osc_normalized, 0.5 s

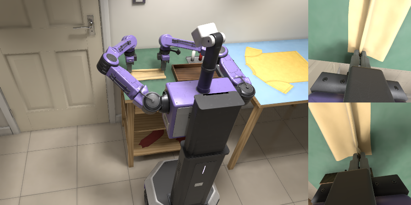R 549 60 35, -1 0 -100, 100 -3 -1, 8. L 557 287 35, -1 0 -100, -100 3 1, 7. Base. Camera -820 470 1087, 70 -19 -69, -20 -98 6

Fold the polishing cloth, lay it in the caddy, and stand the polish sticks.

[0.073, -0.002, -0.049, -0.005, 0.000, 0.000, 0.54, 0.074, -0.003, -0.049, -0.002, -0.006, 0.001, 0.53, 0.000, 0.000, 0.000]
